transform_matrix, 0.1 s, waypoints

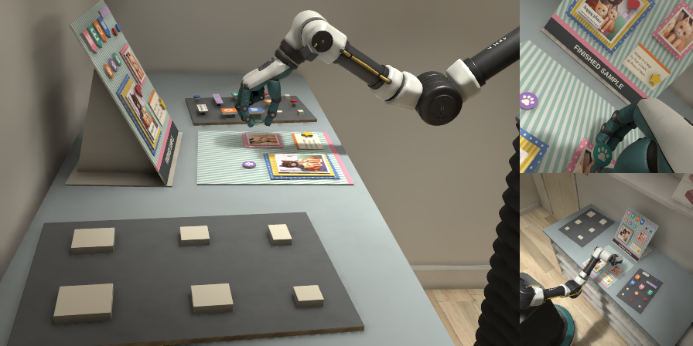R 653 -334 64, 0 0 -100, 99 -14 0, 22, tips 15 28 124, 24 65 125, 6 65 125, -10 42 56, -22 41 51. Base. Camera 1007 960 506, -25 -89 -39, -97 25 4
matrix: 0.143 0.990 0.000 0.653 0.990 -0.143 -0.003 -0.334 -0.003 0.000 -1.000 0.064; gripper: 0.022; thumb: 0.015 0.028 0.124; index: 0.024 0.065 0.125; middle: 0.006 0.065 0.125; ring: -0.010 0.042 0.056; little: -0.022 0.041 0.051
base: 0.000 0.000 0.000

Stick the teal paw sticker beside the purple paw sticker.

matrix: 0.160 0.987 -0.001 0.684 0.987 -0.160 -0.002 -0.281 -0.002 -0.001 -1.000 0.064; gripper: 0.007; thumb: 0.016 0.036 0.122; index: 0.023 0.060 0.124; middle: 0.006 0.062 0.124; ring: -0.011 0.042 0.056; little: -0.021 0.041 0.051
